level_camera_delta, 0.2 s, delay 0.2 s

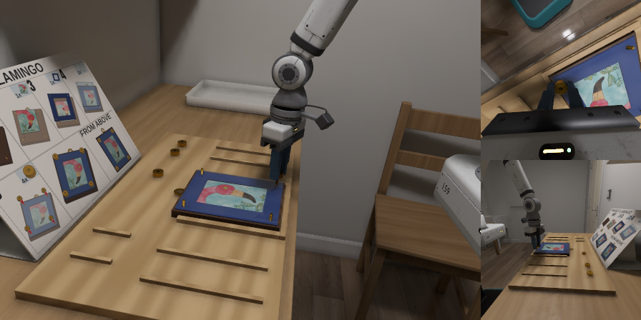R 112 374 721, -1 100 0, -56 0 -83, 23. Camera 444, 3 44 90, 100 -8 0

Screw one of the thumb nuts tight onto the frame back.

R499508503499498499477
